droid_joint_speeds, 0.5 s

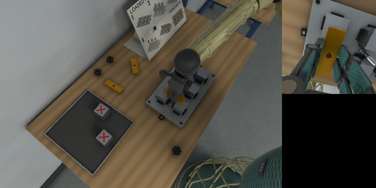R joints 107 49 72 127 -84 -80 80, 575 -140 104, 0 -1 -100, -6 -100 1, 29. Torso joints 624. Base. Camera 497 288 855, 24 -40 -88, -84 -55 2

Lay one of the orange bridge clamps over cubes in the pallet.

[-0.07, -0.01, -0.04, 0.00, -0.09, 0.05, 0.02, 0.84, -0.002, 0.000, 0.000, 0.000]
